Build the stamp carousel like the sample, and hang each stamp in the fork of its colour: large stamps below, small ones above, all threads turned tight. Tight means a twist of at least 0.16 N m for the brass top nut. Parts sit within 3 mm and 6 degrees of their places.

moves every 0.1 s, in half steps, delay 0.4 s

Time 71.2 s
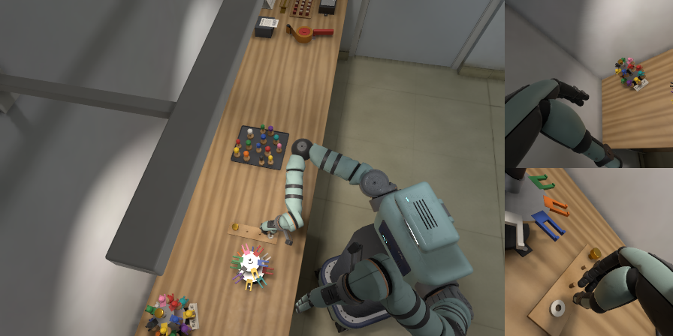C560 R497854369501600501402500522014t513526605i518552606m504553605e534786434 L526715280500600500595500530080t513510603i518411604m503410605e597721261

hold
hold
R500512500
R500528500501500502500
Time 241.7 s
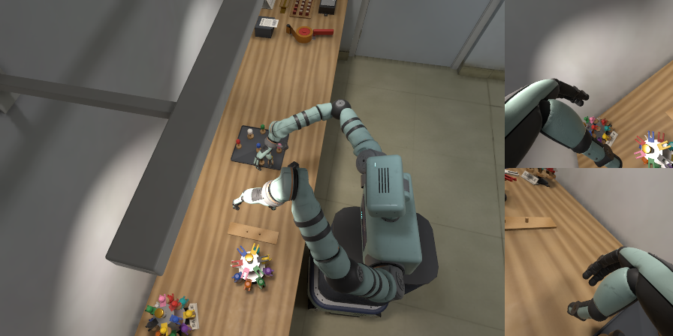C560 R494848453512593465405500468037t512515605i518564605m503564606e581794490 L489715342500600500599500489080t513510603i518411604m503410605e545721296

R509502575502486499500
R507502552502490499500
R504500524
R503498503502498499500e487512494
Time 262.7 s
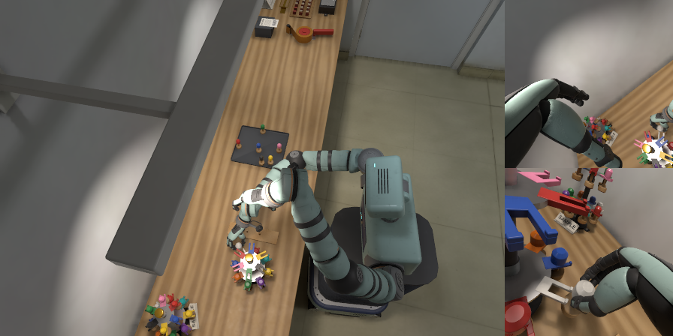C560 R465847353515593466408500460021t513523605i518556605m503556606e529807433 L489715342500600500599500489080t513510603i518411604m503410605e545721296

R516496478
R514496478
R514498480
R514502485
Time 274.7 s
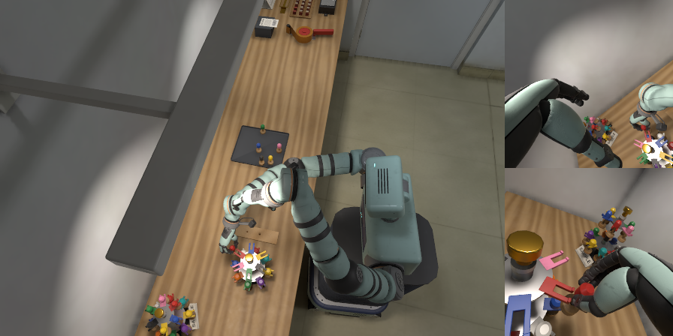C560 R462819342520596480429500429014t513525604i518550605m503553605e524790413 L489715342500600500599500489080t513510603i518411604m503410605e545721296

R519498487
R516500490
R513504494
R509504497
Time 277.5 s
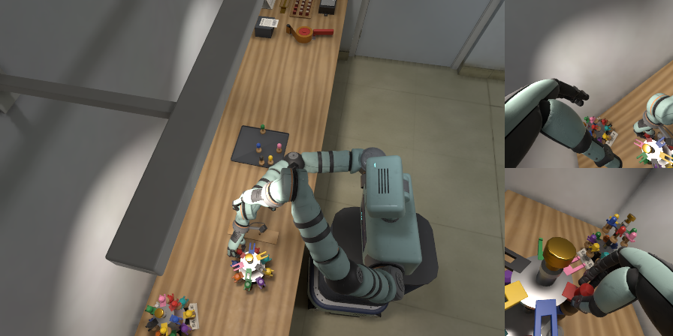C560 R468820339513597480429495430017t513523604i518551605m503554605e525791420 L489715341500600500599500489080t513510603i518411604m503410605e545721296

R489486512i500507500
R479476526t500498500
R479480556500504500500
R484488584500508500500
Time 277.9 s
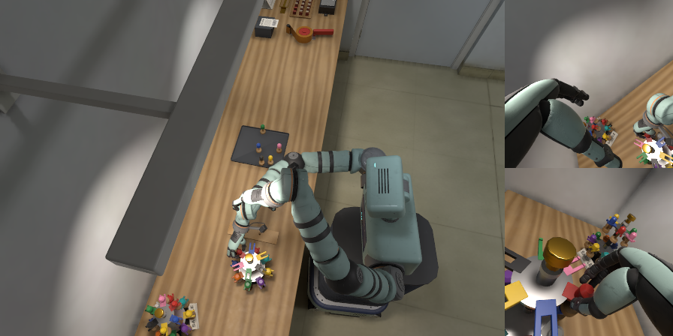C560 R468820339513597480429495430025t513520604i518556605m503559605e525791420 L489715341500600500599500489080t513510603i518411604m503410605e545721296

R496500601499512498500
R506508606499514498500
R514514605499516498500
R516516602499516498500
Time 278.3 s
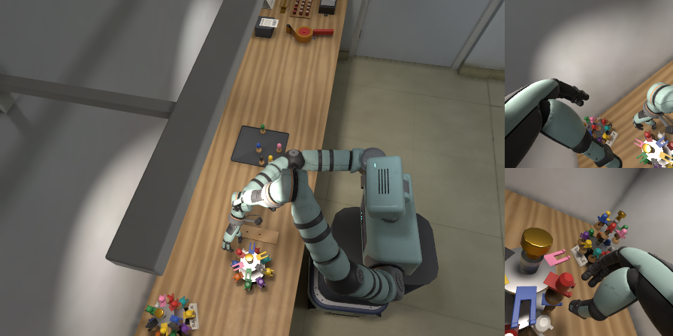C560 R464817348513597480427495431031t512517604i518561605m503562605e525789423 L489715341500600500599500489080t513510603i518411604m503410605e545721296

R518518602499516498500
R517520600499518498500
R517520600499518498500
R520520601499518498500
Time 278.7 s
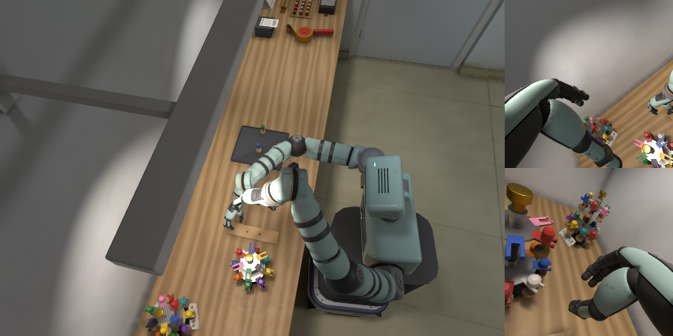C560 R465820370511597478420495440032t512517604i518561605m503562605e529792442 L489715342500600500599500489080t513510603i518411604m503410605e545721296

R520520601499520498500
R521522599499520498500
R521522599501518496500e553496552
R521522599501518496500
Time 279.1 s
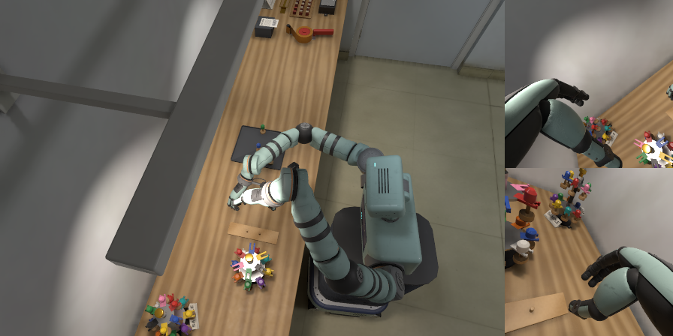C560 R468825393509597476413496452032t512517604i518561605m503562605e539795460 L489715342500600500599500489080t513510603i518411604m503410605e545721296

R521522599499520498500
R521522599500520500500
R521522599499520498500
R521522599499520498500
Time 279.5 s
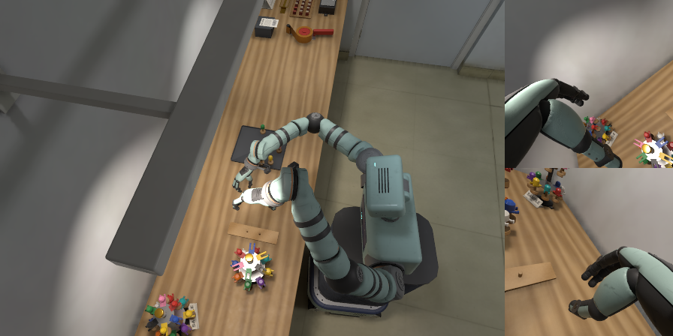C560 R472830415507596474406497465032t512517604i518561605m503562605e551796473 L489715342500600500599500489080t513510603i518411604m503410605e545721296

R520522597499518498500
R522522596501518497500
R522522596501518497500
R523522598500518500500
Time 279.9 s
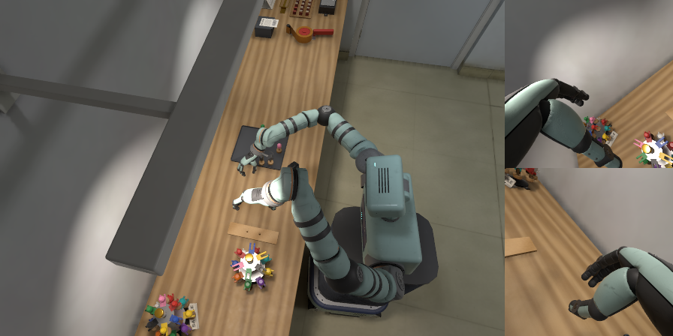C560 R476836438503596472402498480032t512517604i518561605m503562605e564795483 L489715342500600500599500489080t513510603i518411604m503410605e545721296

R523522598500518500500
R522522596499516498500
R521522594499514498500
R519520588502514499500
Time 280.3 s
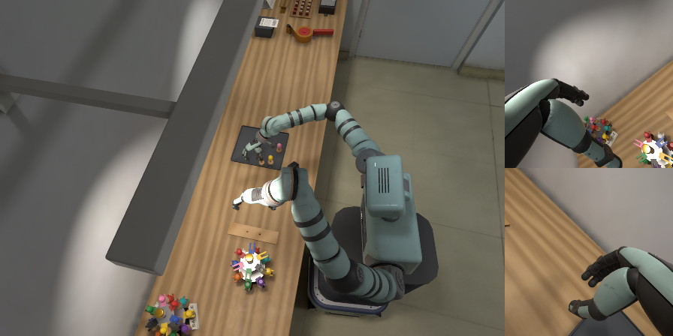C560 R481842463500596471400499496032t512517604i518561605m503562605e576794488 L489715342500600500599500489080t513510603i518411604m503410605e545721296

R516516571502510499500
R513512551500506500500
R509504527500504500500
hold
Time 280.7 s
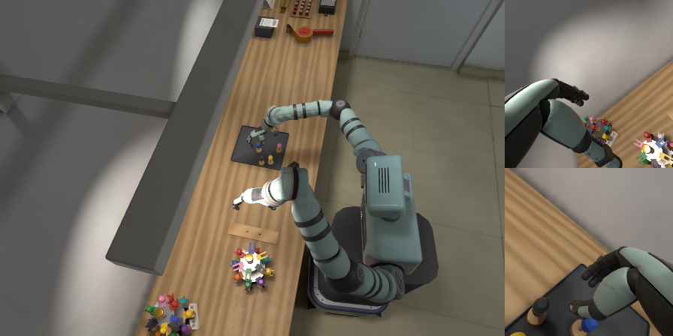C560 R484847482498596471400500506032t512517604i518561605m503562605e581795490 L489715342500600500599500489080t513510603i518411604m503410605e545721296

hold
hold
hold
hold
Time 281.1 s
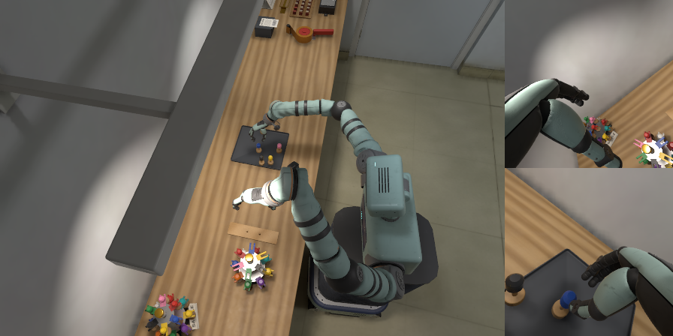C560 R486850491497595470401500510032t512517604i518561605m503562605e582797490 L489715342500600500599500489080t513510603i518411604m503410605e545721296

R501496496
hold
R501496496
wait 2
R501518491
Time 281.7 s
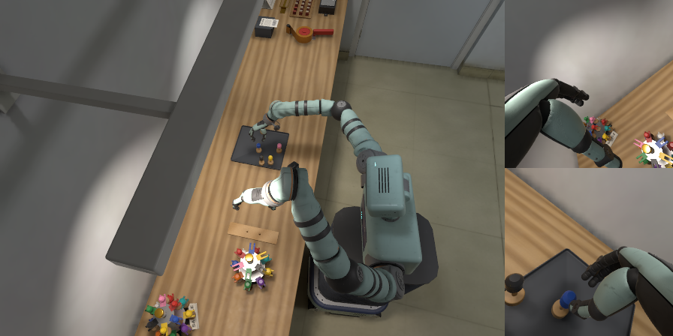C560 R486850491497596471401500510032t512517604i518561605m503562605e582797490 L489715342500600500599500489080t513510603i518411604m503410605e545721296

R502538487502500499500
R502542489
R503534495
R501518497
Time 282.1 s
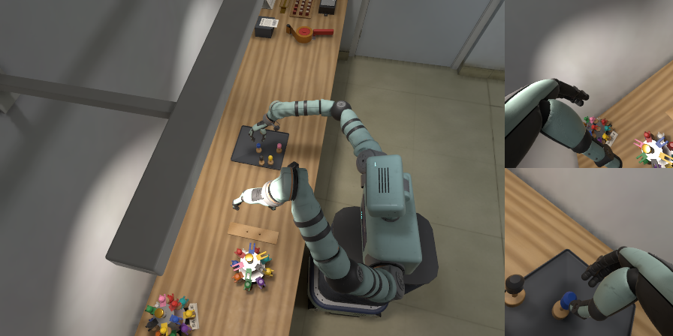C560 R486852490497596471401500510032t512517604i518561605m503562605e582798490 L489715342500600500599500489080t513510603i518411604m503410605e545721296

hold
R503496497
hold
Rt500504500i500498500m501497500
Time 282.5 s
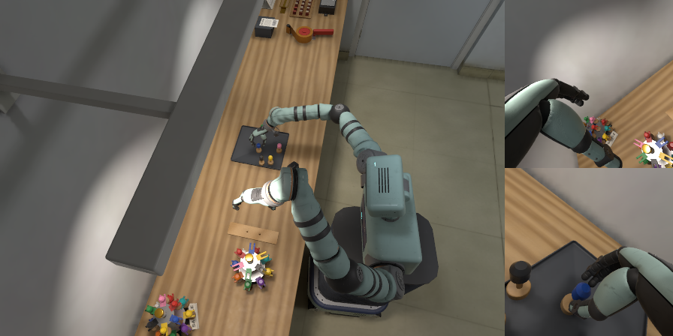C560 R486859489498596471401501510032t512517604i518561605m503562605e581801489 L489715342500600500599500489080t513510603i518411604m503410605e545721296

R502496499t500506500i500495500m501495500
R502496499500502500500m500495500
Rt500505500i500495500m500495500
Rt500504500i500495500m500495500
